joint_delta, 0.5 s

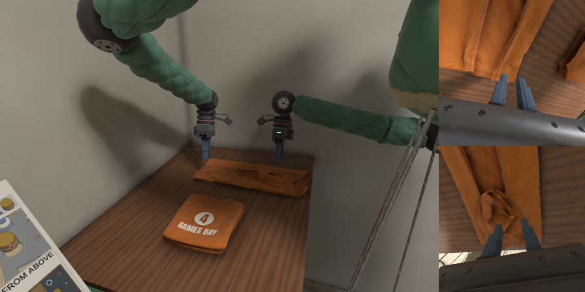R joints 6 25 -25 111 37 -102 6, 572 -178 78, -8 17 -98, 46 -87 -19, 33. L joints 76 16 -113 77 85 -75 -76, 765 18 92, -16 20 -97, -61 75 26, 19. Torso joints 943. Base. Camera 26 562 501, 71 -59 -38, -65 -76 -4

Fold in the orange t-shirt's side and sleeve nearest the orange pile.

R480470506508416492633500 B500500500
